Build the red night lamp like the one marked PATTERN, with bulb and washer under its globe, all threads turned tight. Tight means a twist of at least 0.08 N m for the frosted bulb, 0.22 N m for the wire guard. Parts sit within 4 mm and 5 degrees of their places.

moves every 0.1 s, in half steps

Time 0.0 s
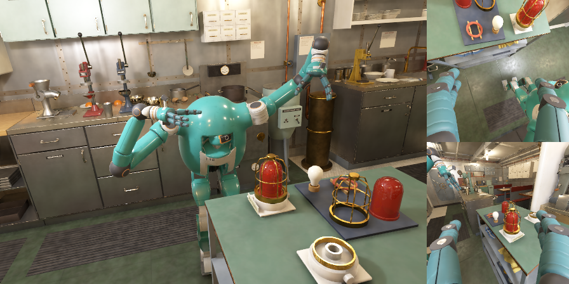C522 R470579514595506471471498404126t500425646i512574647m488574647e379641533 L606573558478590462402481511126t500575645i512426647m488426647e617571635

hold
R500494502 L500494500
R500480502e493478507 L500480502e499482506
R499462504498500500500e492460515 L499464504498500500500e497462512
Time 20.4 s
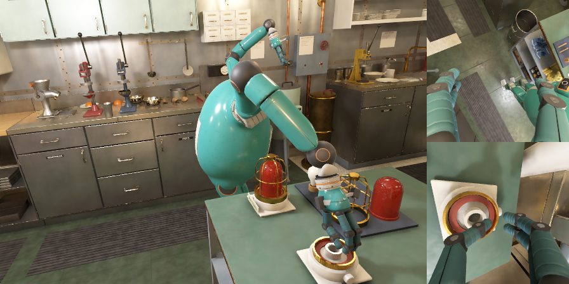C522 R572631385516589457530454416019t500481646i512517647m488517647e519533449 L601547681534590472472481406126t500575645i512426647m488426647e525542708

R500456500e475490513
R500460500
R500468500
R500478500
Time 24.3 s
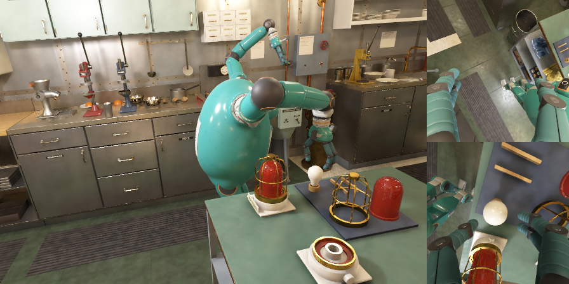C522 R591622485500600500557500418069t500457646i512542647m488542647e533545442 L601547682534590472472481406126t500575645i512426647m488426647e525542708

R495540509t500505500i500496500m500496500
R497544506t500501500i500499500m500499500
R499542504t500506499i500495499m500495499
R498532502t500500499i500500499m500500499
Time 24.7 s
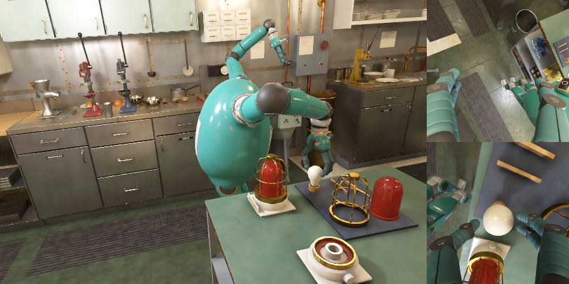C522 R590632486499600500557500418061t500461645i512539646m488539646e537548440 L601547682534590472472481406126t500575645i512426647m488426647e525542708

R500518500t500499500i500501500m500501500
R500510500
hold
hold
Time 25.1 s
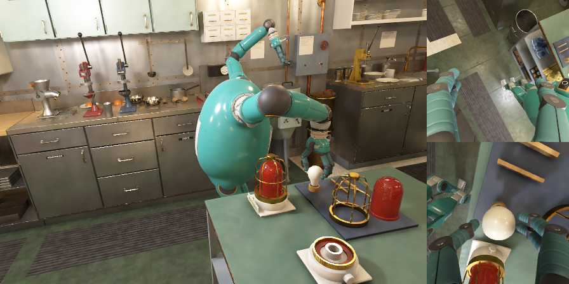C522 R590634487500600500557500418065t500459646i512540646m488540647e538550440 L601547682534590472472481406126t500575645i512426647m488426647e525542708

hold
Rt500505500i500495500m500495500
hold
Rt500505500i500495500m500495500
Rt500505500i500495500m500495500
Rt500505500i500495500m500495500
Rt500500499i500495500m500499500
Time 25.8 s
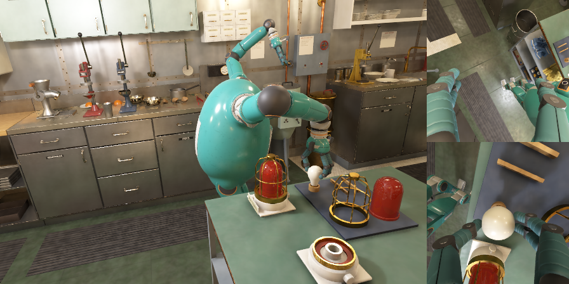C522 R590634487500600500557500418053t500465646i512534647m488534647e538550440 L601547682534590472472481406126t500575645i512426647m488426647e525542708

Rt500504499i500498500m500498500
Rt500509498i500495499m500495499
Rt500513498i500493499m500492499
Ri500492498
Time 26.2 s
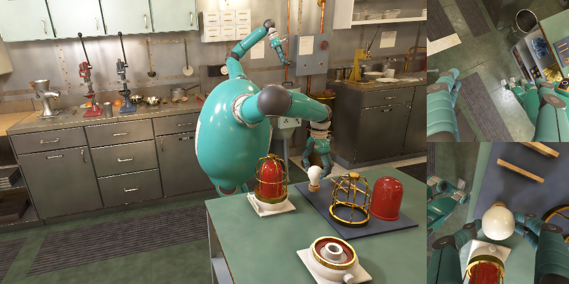C522 R590634487500600500557500418051t500466645i512534647m488534647e538550440 L601547682534590472472481406126t500575645i512426647m488426647e525542708

R500498500t500512498i500491498m500491498
R500494500m500490498
R500482498
R500468498
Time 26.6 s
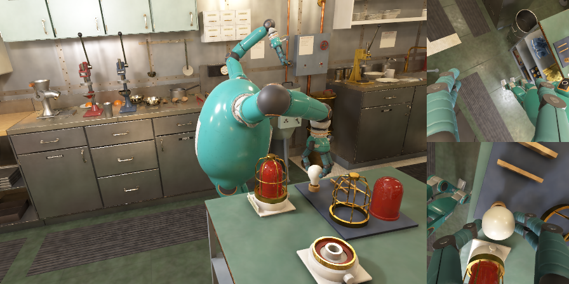C522 R590632486500600500557500418051t500466645i512534646m488534646e537549440 L601547681534590472472481406126t500575645i512426647m488426647e525542708

R499450494500500498500
R496436484495500495500
R490426467491500489500
R485424447486500486500
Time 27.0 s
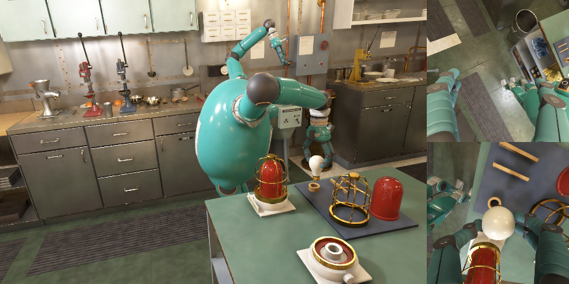C522 R589619482504600496557495418051t500466645i512534646m488534646e527539444 L601547681534590472472481406126t500575645i512426647m488426647e525542708

R483424432484500482500
R482430420484500482500
R479436410484500484500e402490542
R478444402485500490500e419528516
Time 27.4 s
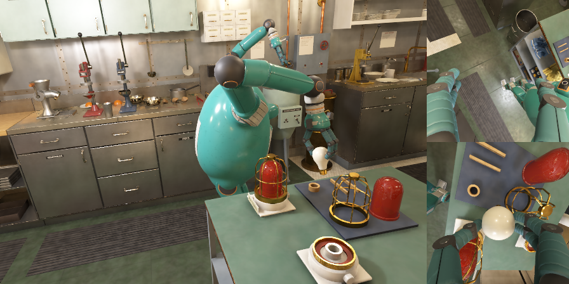C522 R585604465517597484555477420051t500466645i512534646m488534646e505530455 L601547682534590472472481406126t500575645i512426647m488426647e525542708

R479454398487502496500e441546497
R479466394488502501500e462546489
R479478392490502503500e475530495
R478490390493502505500e486512502
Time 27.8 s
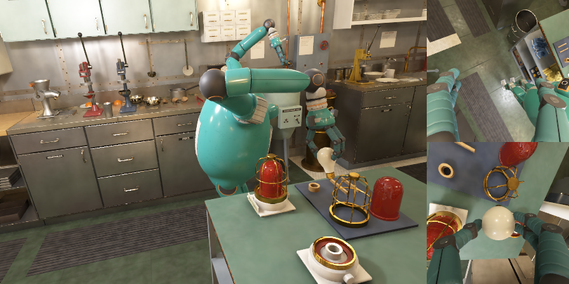C522 R581596442518596477554471421051t500466645i512533646m488533646e495539455 L601547681534590472472481406126t500575645i512426647m488426647e525542708

R476504390497502506500e498504500
R478514390501500508500e507504491
R478528390509500511500e522506481
R481540394516500512500e539510473
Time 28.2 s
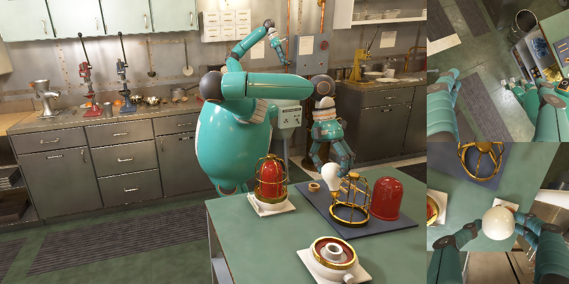C522 R575598419512597479555476420051t500466645i512533646m488533646e497540453 L601547682534590472472481406126t500575645i512426647m488426647e525542708

R481550398520500512500e550516468
R482556403520500512500e560520464
R486554415520500512500e564522466
R487546431515500510500
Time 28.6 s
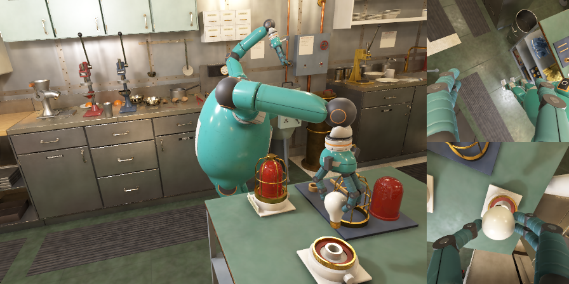C522 R571610399503600494557494418051t500466645i512533646m488533646e509544446 L601547681534590472472481406126t500575645i512426647m488426647e525542708

R492532453511500507500
R495518474
R499508490500500502500
hold
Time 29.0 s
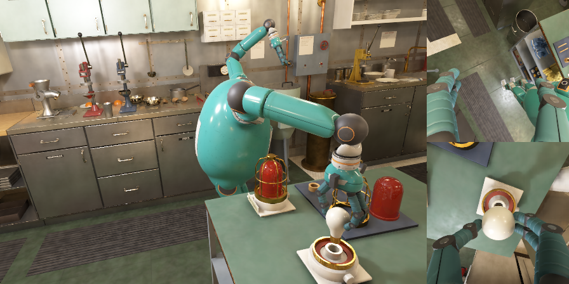C522 R570615392500600500557500418051t500466645i512533646m488533646e516546443 L601547681534590472472481406126t500575645i512426647m488426647e525542708

R500500498
hold
R500500500
hold
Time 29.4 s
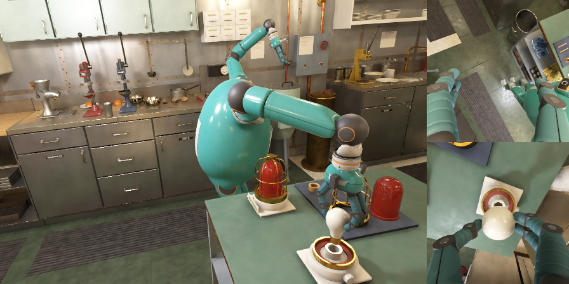C522 R570615392499600500557500418051t500466645i512533646m488533646e516546443 L601547682534590472472481406126t500575645i512426647m488426647e525542708

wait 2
R500502500
R500504500
R500508500502502500500
R502514500
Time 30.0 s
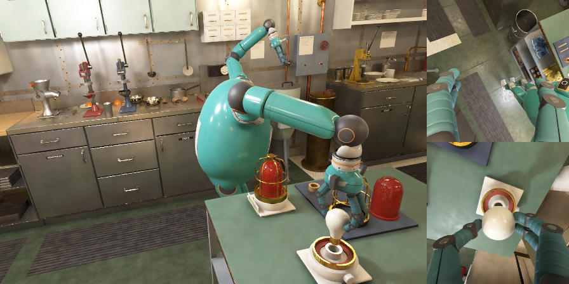C522 R570616392500600500556500417051t500466645i512533646m488533646e516546443 L601547682534590472472481406126t500575645i512426647m488426647e525542708

R502520498
R500524500
R500524500
R500522500
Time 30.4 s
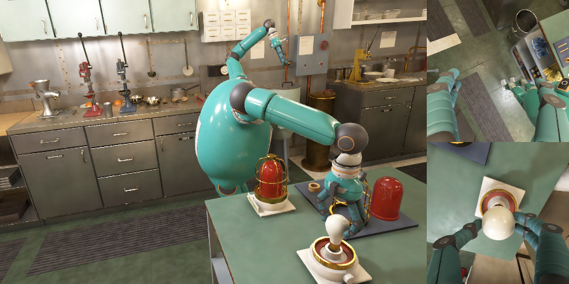C522 R570621392499600500556501417051t500466645i512533646m488533646e518547442 L601547681534590472472481406126t500575645i512426647m488426647e525542708

R500518500
R500514500
R500510500
R500504500500502498500
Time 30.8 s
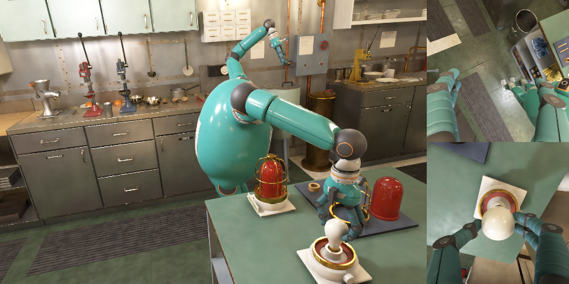C522 R570624392499600500556501417050t500466645i512533646m488533646e518547442 L601547682534590472472481406126t500575645i512426647m488426647e525542708

R500504500500516500500
R502504500500534500500
R502504500500564500500
R502504500500592500500
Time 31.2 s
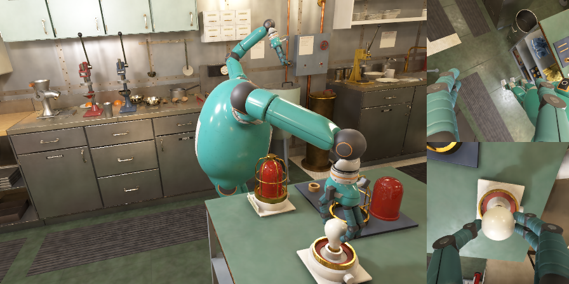C522 R570624392500600500540500409050t500466645i512533646m488533646e518547442 L601547682534590472472481406126t500575645i512426647m488426647e525542708

R502504498500606502500e502500500
R502504498500608502500
R500504498498608502500
R500504500498608502500
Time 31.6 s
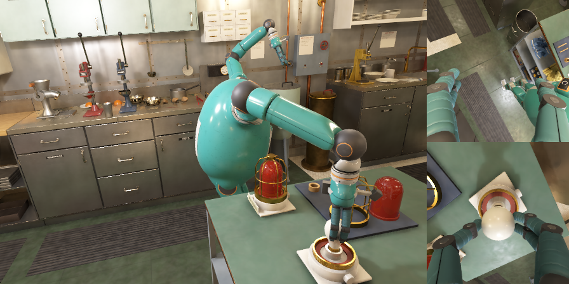C522 R570624392500600501457501409050t500466645i512533646m488533646e519546442 L601547682534590472472481406126t500575645i512426647m488426647e525542708

R500504500498608500500
R500504498500608500500
R500504498500610502500e504500500
R500504498500610502500
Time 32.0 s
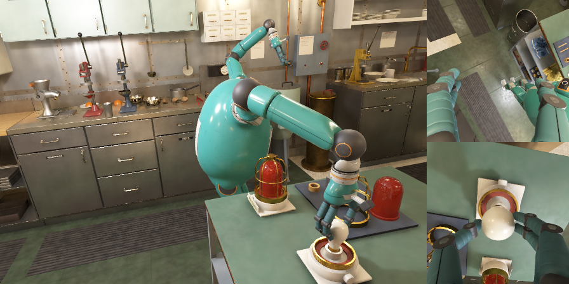C522 R570624392500600501406501467051t500466645i512533646m488533646e520545442 L601547682534590472472481406126t500575645i512426647m488426647e525542708

R500504498498608502500
R500504500498608502500
R500504500500608502500
R500504500500608502500
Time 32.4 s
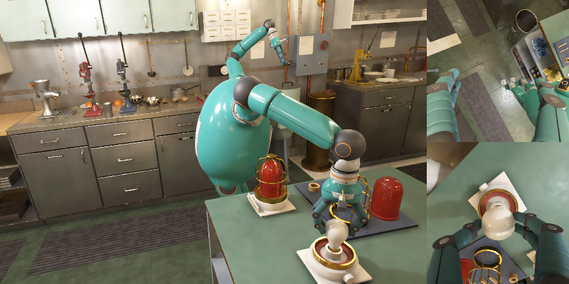C522 R570624391501600500410501544051t500466645i512533646m488533646e521543443 L601547682534590472472481406126t500575645i512426647m488426647e525542708

R500504500500608502500e504500500
R498504500500610502500
R500504500500610502500
R500504500502608502500
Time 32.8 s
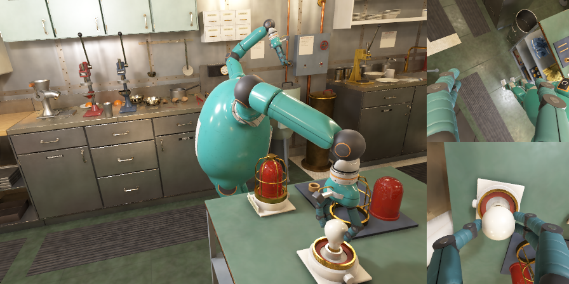C522 R570624391500600500468501595051t500466645i512533646m488533646e521542443 L601547682534590472472481406126t500575645i512426647m488426647e525542708

R500504500502608502500
R500504500500608502500e504500500
R500504500500608502500
R500504500502608502500
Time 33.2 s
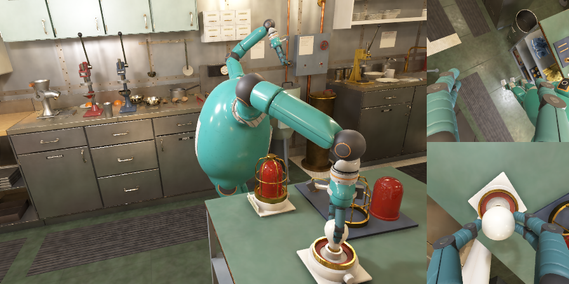C522 R570624391500600500545500590051t500466645i512533646m488533646e522541444 L601547682534590472472481406126t500575645i512426647m488426647e525542708

R500504500502608502500
R500504502500608500500
R500504502500608500500
R500504500500608500500e504500500
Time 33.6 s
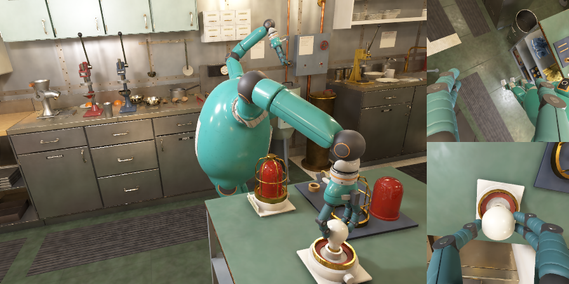C522 R570624391500600500595500531051t500466645i512533646m488533646e524540444 L601547682534590472472481406126t500575645i512426647m488426647e525542708

R502504500500608502500
R502504500500602502500
R502504500500566500500
hold
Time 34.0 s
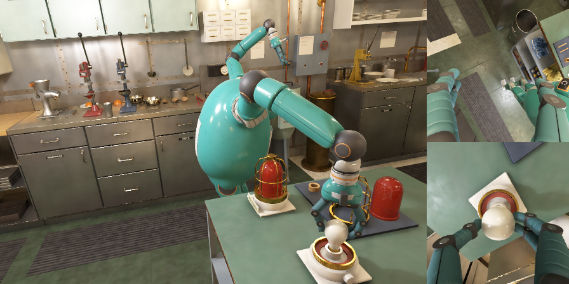C522 R570625392499600500594501466051t500466645i512533646m488533646e525539445 L601547682534590472472481406126t500575645i512426647m488426647e525542708

hold
hold
R500502500t500506499i500496499m500496499
R500500500500496500500t500501500i500499500m500499500
R500500500502486498500t500498500i500501500m500501500
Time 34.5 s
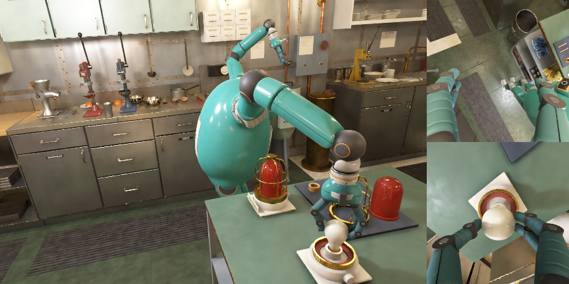C522 R570624392500600500594500467052t500465645i512534646m488534646e525539445 L601547682534590472472481406126t500575645i512426647m488426647e525542708

R500500500502472498500t500497500i500503500m500503500
R498500500500440500500t500496500i500504500m500504500
R500500500500408500500t500496500i500504500m500504500
R500500500500394498500
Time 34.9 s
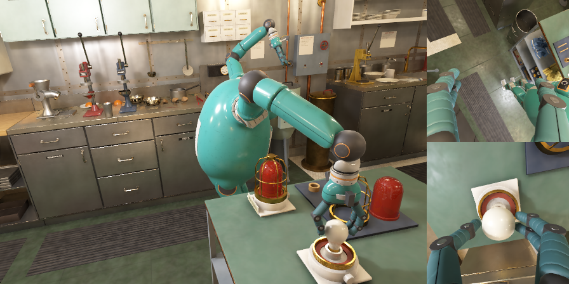C522 R570624392500600501599500517060t500461645i512538646m488538646e524540445 L601547682534590472472481406126t500575645i512426647m488426647e525542708

R500500500500392498500e489508495
R500500498500390498500
R500500498500390500500
R500502500500390500500
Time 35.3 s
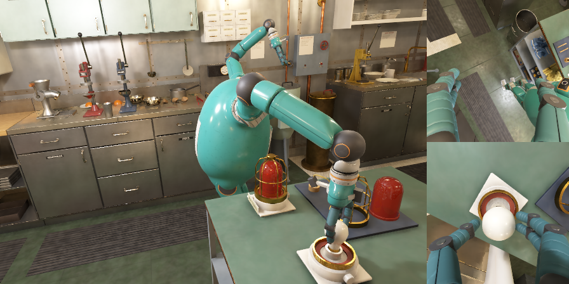C522 R570624391500600500556500583062t500460645i512539646m488539646e523541444 L601547682534590472472481406126t500575645i512426647m488426647e525542708

R502500500500390498500
R502500500500390498500
R500500500500390500500e491510495
R502500500500390500500
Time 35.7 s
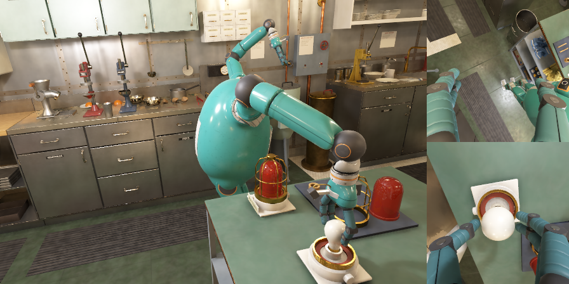C522 R570625391500600500489500599062t500460645i512539646m488539646e522542443 L601547682534590472472481406126t500575645i512426647m488426647e525542708

R502500500500390498500
R500502502500390498500
R500500502500390498500
R500498500500390500500
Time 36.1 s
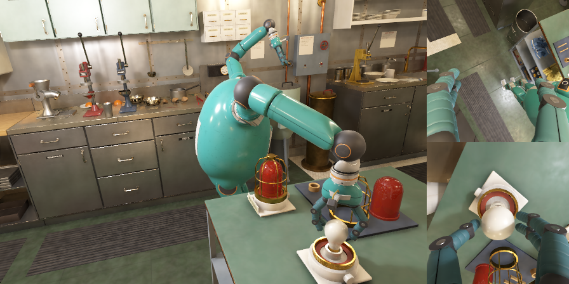C522 R570625392500600500414500552062t500460645i512539646m488539646e521543443 L601547682534590472472481406126t500575645i512426647m488426647e525542708

R500500500500392500500e496510497
R502500502500392498500
R500500502502390498500
R498500500500390500500
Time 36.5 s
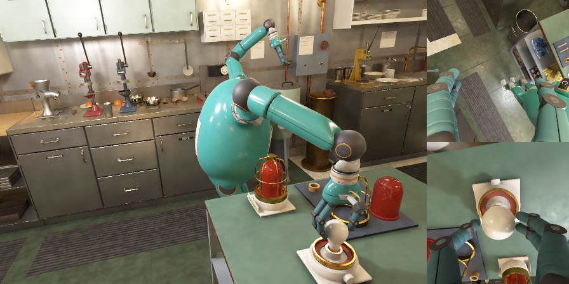C522 R570624392500600501403501474062t500460645i512539646m488539646e520545443 L601547682534590472472481406126t500575645i512426647m488426647e525542708

R500500500500390500500
R500500502500390498500
R500500502500390498500e492510497
R498500500500390498500
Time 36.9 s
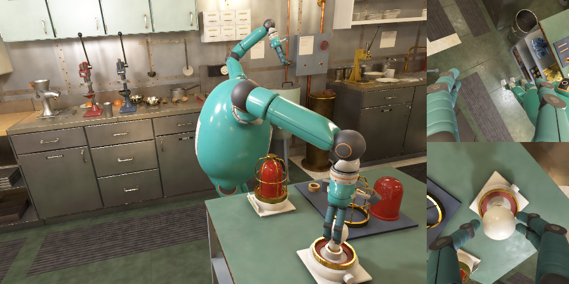C522 R570624392500600500444500417062t500460645i512539646m488539646e519546442 L601547682534590472472481406126t500575645i512426647m488426647e525542708

R500500500500390500500
R498500500500392500500
R500500500502394500500
R498500500502418498500
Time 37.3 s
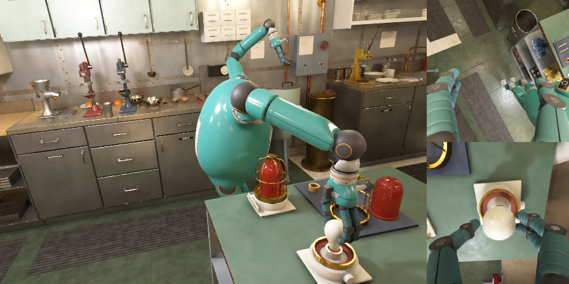C522 R570624392500600501527501404062t500460645i512539646m488539646e518547442 L601547682534590472472481406126t500575645i512426647m488426647e525542708

R500500500500446498500
R500500500500472500500
hold
hold
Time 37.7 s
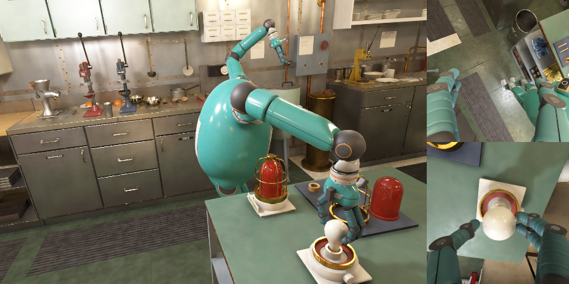C522 R570624392500600501544501410062t500460645i512539646m488539646e518547442 L601547682534590472472481406126t500575645i512426647m488426647e525542708

R500500500500502500500t500504500i500496500m500496500
R500500500500504500500t500505500i500495500m500495500
R500500500500510500500t500505500
R500500500500522500500t500505500i500495500m500495500e496504499
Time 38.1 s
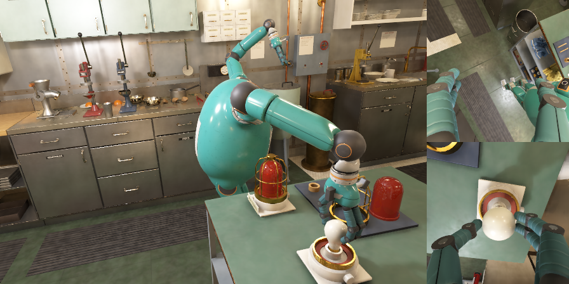C522 R570624392500600501539501408054t500464645i512535646m488536646e518547442 L601547682534590472472481406126t500575645i512426647m488426647e525542708

R500500500500554500500t500505500i500501500m500501500
R500500500500586502500t500501500i500499500m500499500
R500502500498602502500t500505499i500495500m500495500
R500502500498606502500t500509498i500491499m500491499
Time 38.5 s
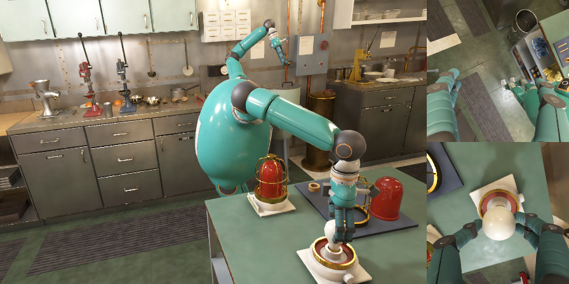C522 R570625392500600500478500402052t500466645i512535647m488535647e518546442 L601547682534590472472481406126t500575645i512426647m488426647e525542708

R500500500500608500500t500511498i500491499m500491499
R500500500500606500500t500512498i500490499m500490499e502500500
R500500500500606502500
R500500500500606502500
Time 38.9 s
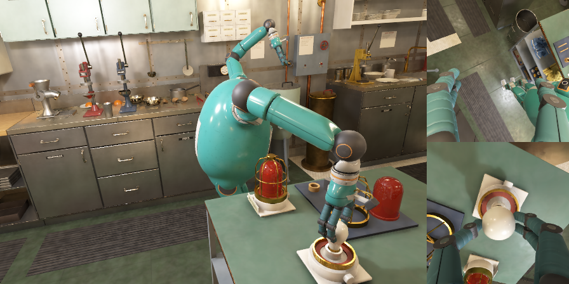C522 R570625392500600501415500447051t500466645i512534647m488534647e519545442 L601547681534590472472481406126t500575645i512426647m488426647e525542708

R500500500500606502500
R500500500500606502500
R500500500500608502500e500498502
R498500500498606502500
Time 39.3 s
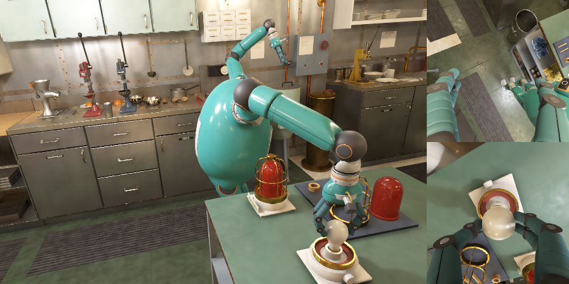C522 R570625391500600501403500522051t500466646i512534647m488534647e520544443 L601547681534590472472481406126t500575645i512426647m488426647e525542708

R498500500498606502500
R498500500500606502500
R498502500500606500500
R500502500500606502500
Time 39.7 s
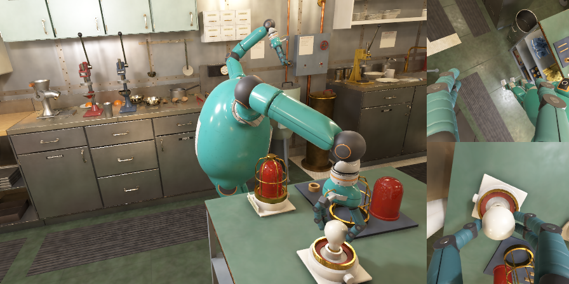C522 R570625391501600500438500579050t500466646i512533647m488534647e521543443 L601547681534590472472481406126t500575645i512426647m488426647e525542708

R500500502500606502500e502500500
R500500502500606502500
R498500502500606500500
R498500502502606500500
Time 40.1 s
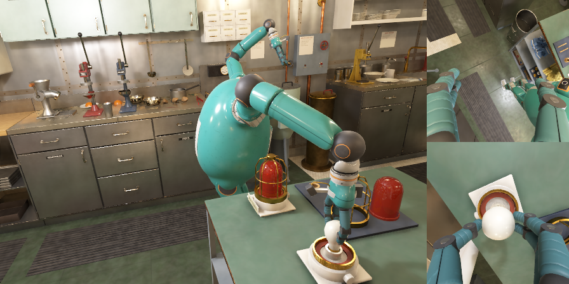C522 R570625391501600500521500598050t500466646i512533647m488534647e522542444 L601547681534590472472481406126t500575645i512426647m488426647e525542708

R500500502502608502500
R500502502500608502500
R500500502500606502500e502498502
R500500502500606500500
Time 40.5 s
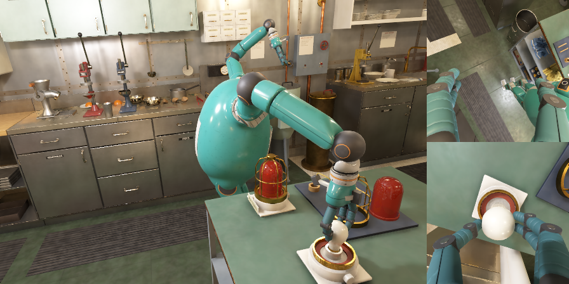C522 R570625392500600500584500554050t500466646i512533647m488533647e523541444 L601547681534590472472481406126t500575645i512426647m488426647e525542708

R500500502500606500500
R500500502500606500500
R500500500502606500500
R500500500500598500500
